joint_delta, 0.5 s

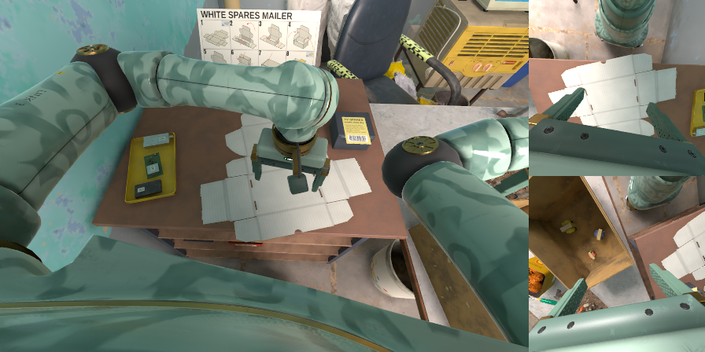R joints 68 -20 63 113 43 153 33, 388 -417 254, 0 0 -100, 0 100 0, 110. L joints 81 18 -85 115 118 -118 135, 348 24 215, 0 0 -100, 0 100 0, 110. Torso joints 392. Base. Head 13 59. Camera 114 16 612, 50 12 -86, 23 -97 0

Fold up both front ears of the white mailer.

R500504502497502500499500 L501496499497501499502500 B500476528
